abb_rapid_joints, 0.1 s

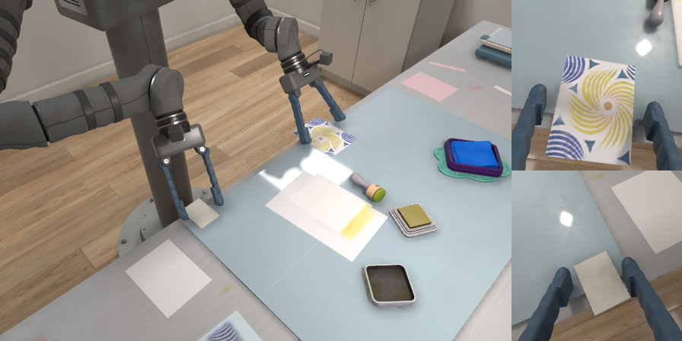R joints 43 53 -77 128 52 -113 -44, 474 -275 806, 56 -27 -78, -44 -90 0, 62. L joints 17 21 -38 115 37 -98 -116, 549 105 802, 62 -11 -78, -18 -98 0, 120. Camera 891 -632 1424, -43 57 -70, 80 60 -1
T_ROB_R: MoveAbsJ [43.1,53.0,-77.5,127.6,51.6,-112.9,-43.9], vmax, fine, tool0;
T_ROB_R: g_MoveTo 62.1;
T_ROB_L: MoveAbsJ [17.4,20.6,-37.9,114.5,36.8,-97.9,-116.5], vmax, fine, tool0;
T_ROB_L: g_MoveTo 119.5;

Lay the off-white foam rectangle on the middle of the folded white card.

T_ROB_R: MoveAbsJ [43.7,58.3,-79.8,130.3,45.0,-100.8,-55.5], vmax, fine, tool0;
T_ROB_R: g_MoveTo 68.4;
T_ROB_L: MoveAbsJ [15.8,21.2,-37.9,116.7,36.0,-98.2,-115.3], vmax, fine, tool0;
